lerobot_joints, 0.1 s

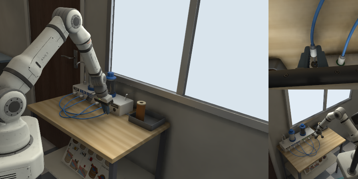R joints -35 43 107 -17 12 26, 549 328 41, 29 13 -95, -42 91 0, 14. Torso joints 518. Camera 134 -813 616, 43 84 -33, 90 -43 8
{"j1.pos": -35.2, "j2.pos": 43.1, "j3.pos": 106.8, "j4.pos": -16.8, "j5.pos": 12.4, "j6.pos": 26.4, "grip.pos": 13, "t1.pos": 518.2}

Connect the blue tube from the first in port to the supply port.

{"j1.pos": -34.9, "j2.pos": 44.4, "j3.pos": 104.2, "j4.pos": -15.2, "j5.pos": 13.6, "j6.pos": 24.7, "grip.pos": 0, "t1.pos": 518.3}
